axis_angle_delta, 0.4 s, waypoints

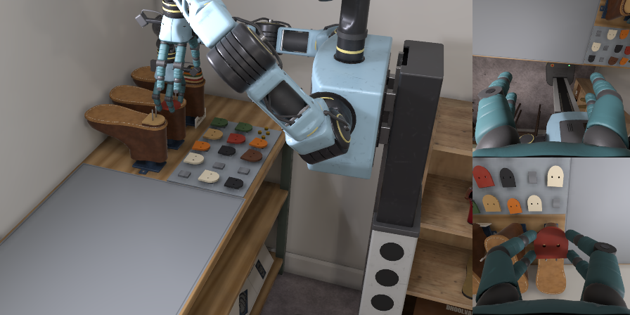R 553 -185 226, 0 0 -100, 7 100 0, 41, tips 19 -28 130, 19 28 131, -19 33 131, -19 -32 131. L 404 139 484, 0 0 -100, 0 -100 0, 112, tips 19 66 131, 19 -66 131, -19 -66 131, -19 66 131. Base. Camera -43 1357 1088, 21 -82 -54, -97 -26 2

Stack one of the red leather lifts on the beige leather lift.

right position: 4.3 -0.4 0.0; gripper: 2.6; thumb: 0.0 0.8 -0.2; index: 0.0 -1.2 -0.4; middle: 0.0 -1.5 -0.3; ring: 0.0 1.4 -0.3
left position: 0.1 0.0 0.0
base: 0.0 0.0 0.0
